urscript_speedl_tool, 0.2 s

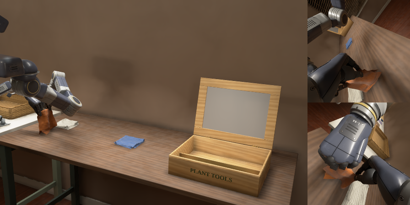R -663 568 1980, 10 99 5, -88 7 46, 0, tips 15 40 126, 17 53 126, 6 45 63, -10 43 56, -22 42 51. L -702 585 1905, 18 96 22, -88 6 47, 0, tips 15 -42 126, 16 -57 127, 6 -45 63, -10 -43 56, -22 -42 51. Base. Camera 1538, 1 25 97, 100 -2 0

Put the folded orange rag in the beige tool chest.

speedl(in_tool([-0.026, -0.009, -0.093, -0.12, 0.00, 0.01]), a=5) # right
rq_move(255) # right
set_thumb([0.000, 0.000, 0.000]) # right
set_index([0.000, 0.000, 0.000]) # right
set_middle([0.000, 0.000, 0.000]) # right
set_ring([0.000, 0.000, 0.000]) # right
set_little([0.000, 0.000, 0.000]) # right
speedl(in_tool([-0.044, -0.003, -0.085, -0.14, 0.00, -0.01]), a=5) # left
rq_move(255) # left
set_thumb([0.000, 0.000, 0.000]) # left
set_index([0.000, 0.000, 0.000]) # left
set_middle([0.000, 0.000, 0.000]) # left
set_ring([0.000, 0.000, 0.000]) # left
set_little([0.000, 0.000, 0.000]) # left
set_base([0.000, 0.000, 0.00])
